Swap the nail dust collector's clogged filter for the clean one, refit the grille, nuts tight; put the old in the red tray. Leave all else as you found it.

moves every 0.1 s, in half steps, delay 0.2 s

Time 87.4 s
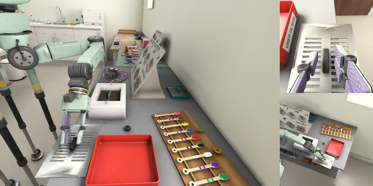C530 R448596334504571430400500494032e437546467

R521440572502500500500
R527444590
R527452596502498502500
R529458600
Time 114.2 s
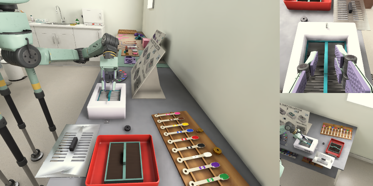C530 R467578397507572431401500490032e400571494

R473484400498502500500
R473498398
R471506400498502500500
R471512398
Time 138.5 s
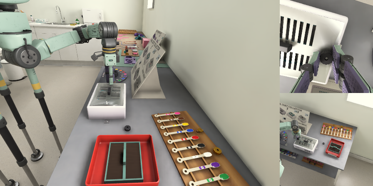C530 R465581420500600500476500597023e409534490

R502500502500602498500
R502500502500566498500
hold
hold
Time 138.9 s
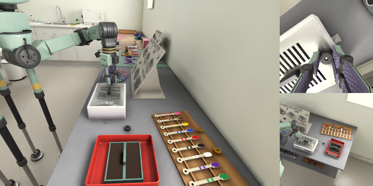C530 R465581420500600500551500586023e410538490

R502500500500500500500
hold
hold
R502500500500476500510
R502500500500448500508
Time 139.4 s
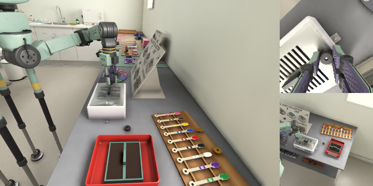C530 R465581420500600500555500584023e411539490

R500500502500422500500
R500500500500404500500
R500500500500396500500
R500500500500394500500
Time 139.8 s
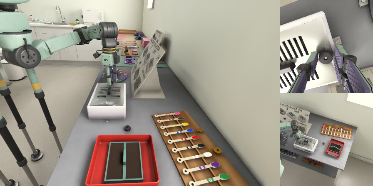C530 R465581420500600500513500599032e410536490

R500500500500392500500
R500500500500392500500
R500498500500392500500
R500500500500392500500e486456492
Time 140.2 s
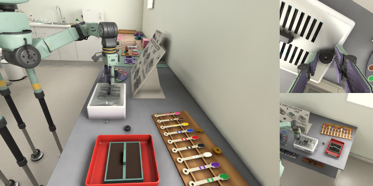C530 R465581420500600500439500579032e408530489

R500500500500392500500
R500500500500396500500e496492500
R500498500500392500500
R500500500500392500500e498502502
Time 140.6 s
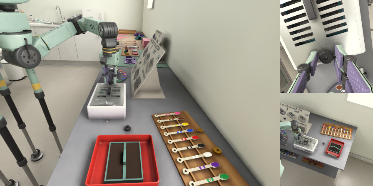C530 R465581420500600500401500510032e405521488

R500500500500396500500e500506502
R500500500500392500500e500500500
R500500500500394500500e500502502
R500500500500394500500e500504502
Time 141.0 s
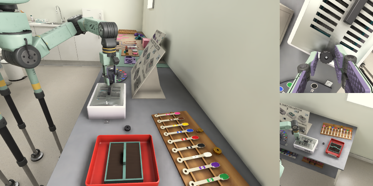C530 R465581420500600500424500436032e405521488

R500500500500394500500e502508502
R500500500500394500500
R500500500500392500500e502504500
R500500500500392500500e502504500
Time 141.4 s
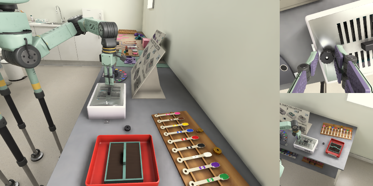C530 R465581420500600500493500400032e405522488

R500500500500394500500e502504500
R498500500500394502500e500500500
R500500500500394500500e500496498
R500500500500394500500e502504500
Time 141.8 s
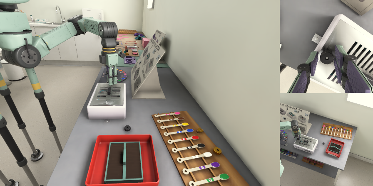C530 R465581420500600500567500426032e405522488

R500500500500394500500
R500500500500402500500
R500500500500438500500e494480494
R500500500500478500500
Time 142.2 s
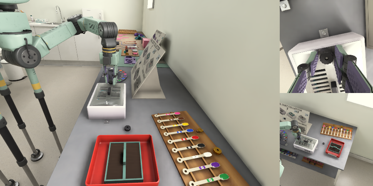C530 R465581420500600500600500496032e405521488

hold
hold
R500500500500508500483
R500500500500520500500
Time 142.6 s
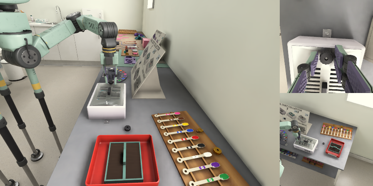C530 R465581420500600500599500515032e404518487

R500500500500550500500
R500500500500580500500
R500500500500600500500
R500500500500606500500e512544510
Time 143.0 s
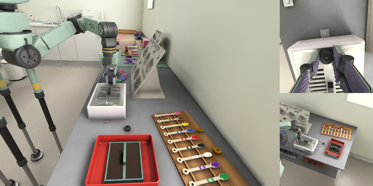C530 R465581420500600500600500496025e405520488

R500500500500608500500
R500500500500610500500
R500500500500610500500
R500500500500612500500
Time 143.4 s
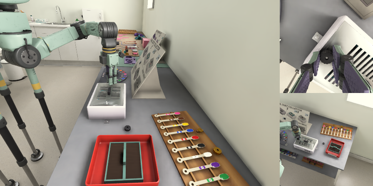C530 R465581420500600500560500420024e407528489

R500500500500610500500e504514502
R500500500500610500500e500500500
R498500500500612500500
R498500500500612500500e500502500
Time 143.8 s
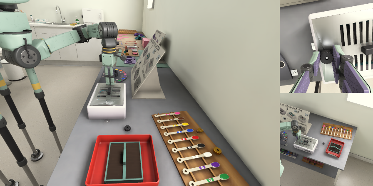C530 R465581420500600500492500400024e409534490

R498500500500610500500e498494500
R498500500500610500500
R498500502500610500500e498498500
R498500502500612500500e496492500
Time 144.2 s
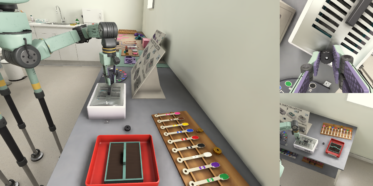C530 R465581420500600500415500447024e409534490

R498500502500612500500
R498500502500612500500e498496500
R498500502500612500500
R498500502500610500500e500502500
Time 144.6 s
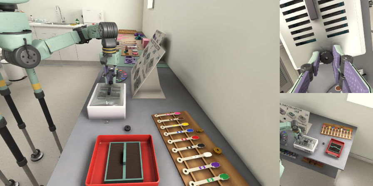C530 R465581420500600499404500528024e409535490

R498500502500610500500e496490500
R498500502500612500500
R498500502500610498500e500510502
R498500502500610498500e494494502
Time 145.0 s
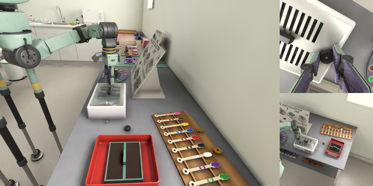C530 R465581420500600500457500590024e409534490

R500500502500612500500
R500500504500606500500
R500500504500564500500
R500500502500522500500
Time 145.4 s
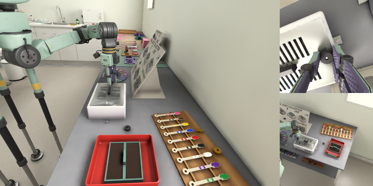C530 R465581420500600500537500593024e409535490

hold
hold
R500500502500476500510
R500500502500448500508
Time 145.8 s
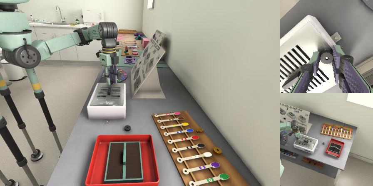C530 R465581420500600499554500584024e410538490

R500500502500422500500e492472498
R500500500500404500500
R500500500500394500500
R500500500500394502500
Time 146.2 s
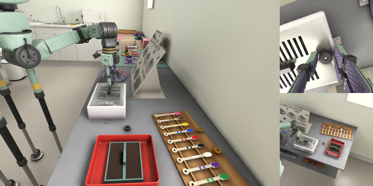C530 R465581420500600500513500599032e409535490

R500500500500392500500
R500500500500394500500
R500500500500396500500e486460494
R500498500500392500500
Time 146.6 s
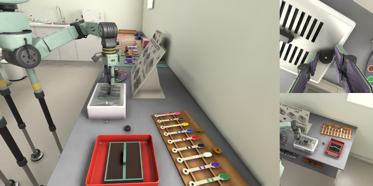C530 R465581420500600500438500579032e407527489

R500498500500392500500e496492500
R500500500498392500500
R500502500498392500500e500510504
R500500500500396500500e500502500
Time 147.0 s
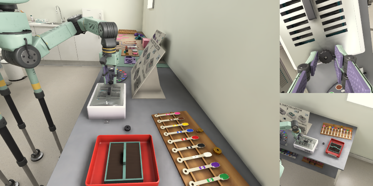C530 R465581420500600500400500510032e405521488

R500500500500396500500e502504500
R500500500500392500500e500502500
R500500500500392500500e500496498
R500500500500394500500e502502500
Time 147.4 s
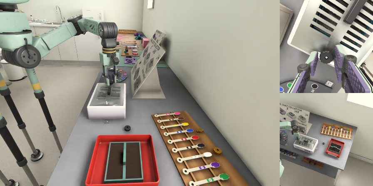C530 R465581420500600500423500436032e405522488

R500498500500394500500
R500500500500392500500e502504500
R500500500500394502500e502504500
R500500500500394502500e502504500
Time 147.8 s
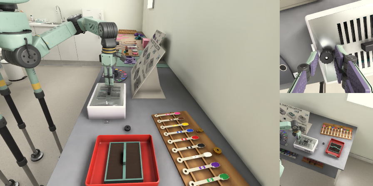C530 R465581420500600500494500400032e405520488

R500500500500394500500e500500500
R500500500500392500500e498496500
R500500500500392500500e500500500
R500500500500396500500e498494498
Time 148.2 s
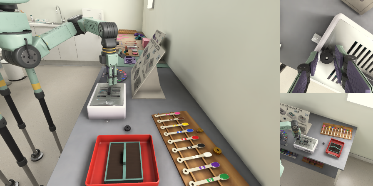C530 R465581420500600500568500426032e405521488

R500500500500392500500e502504500
R500500500500400500500e502502500
R500500500500440500500
R500500500500478500500
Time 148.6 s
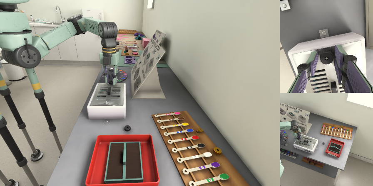C530 R465581420500600500599500487032e405521488

hold
hold
R500500500500508502483
R500500500500522500500
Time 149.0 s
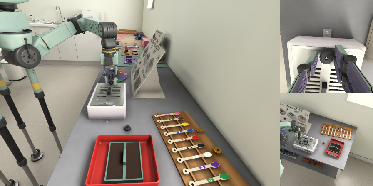C530 R465581420500600500599500515032e405520488

R500500500500550500500
R500500500500578500500
R500500500500598500500e510538508
R500500500500606500500
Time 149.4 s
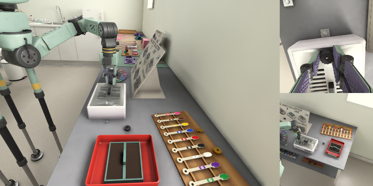C530 R465581420500600500599500487024e405522488

R500500500500610500500
R500500500500610500500
R500500500500610500500
R500500500500612500500e504516502
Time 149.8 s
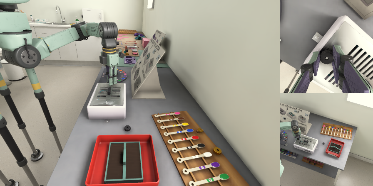C530 R465581420500600500561500420024e408530489

R498500500498612500500e498504502
R498500500498610500500
R498500500500610500500e500506502
R498500500500612500500e498496500
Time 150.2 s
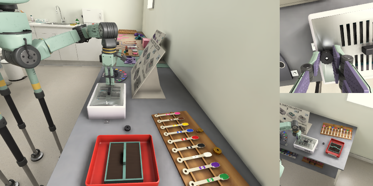C530 R465581420500600500482500402024e409534490

R498500500500610500500
R498500500500612500500e498496500
R498500502500612500500e496492500
R498500502500612500500
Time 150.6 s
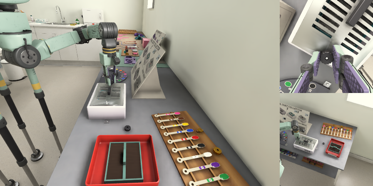C530 R465581420500600500415500448024e409535490

R498500502500610500500e498496500
R498500502500610500500
R498500502500610500500e502506500
R498500502500612500500e496490500
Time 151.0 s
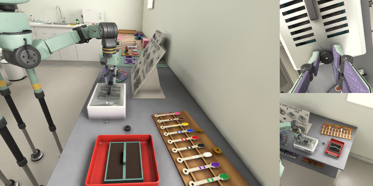C530 R465581420500600500404500528024e409534490

R498500502500612500500
R498500504500610500500e500508502
R498500504500612498500e494496502
R500500504500610498500
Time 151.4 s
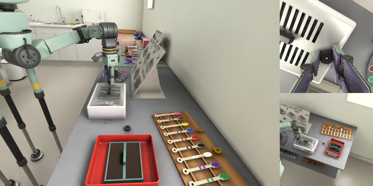C530 R465581420500600500457500590024e409535490

R500500504500610500500
R500500502500602500500e506520500
R500500502500566500500
R500500502500522500500
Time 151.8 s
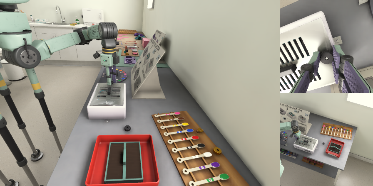C530 R465581420500600500537500593024e410537490

hold
hold
R500500502500476500510
R500500502500448500508
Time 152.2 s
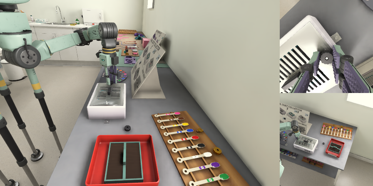C530 R465581420500600500554500584024e410538490

R500500502500422500500
R500500500500404500500
R500500500500394500500
R500500500500394500500
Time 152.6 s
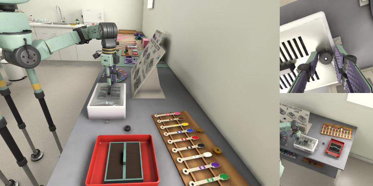C530 R465581420500600500513500599032e409536490

R500500500500392500500
R500498500500394500500
R500498500500392500500
R502500500498394500500
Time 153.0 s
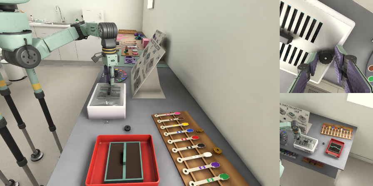C530 R465581420500600500438500579032e407529489

R500500500498394500500
R500500502500392500500e498492498
R500500500500394500500
R500500500500392500500e502506502
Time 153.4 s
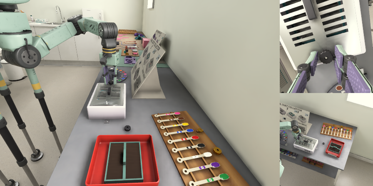C530 R465581420500600500401500510032e405521488

R500500500500392500500
R500500498500396500500e500504502
R500500500500396500500e500506502
R500500500500392500500e498498500
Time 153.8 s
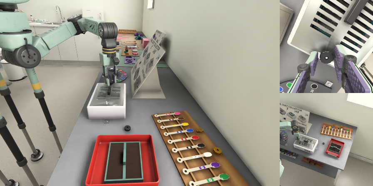C530 R465581420500600500418500443032e405521488

R500500500500392500500e500500500
R500500500500394500500e498496500
R500500500500392500500e502506502
R500500500500394500500e500500500
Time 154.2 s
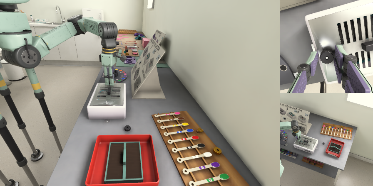C530 R465581420500600500494500400032e405521488

R500500500500394500500e500502500
R500500500500392500500e500500500
R500500500500394500500e500494498
R500500500500392500500e502502500
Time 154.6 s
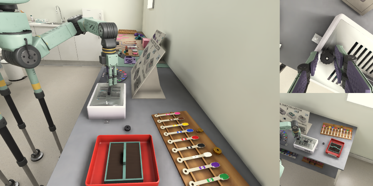C530 R465581420500600500560500420032e405522488

R500500500500394500500
R500500500500402500500
R500498500500438500500e494482496
hold
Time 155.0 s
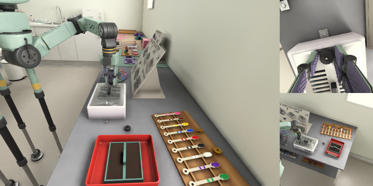C530 R465582420500600500600500496032e405520488

hold
R500500500500500500500
hold
R500500500500502500469
R500502500500508500500
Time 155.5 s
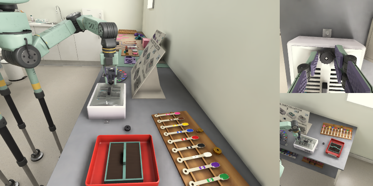C530 R465581420500600500599500515032e404518487

R500500500500520500500
R500500500500548500500
R500500500500578500500
R500500500500594500500
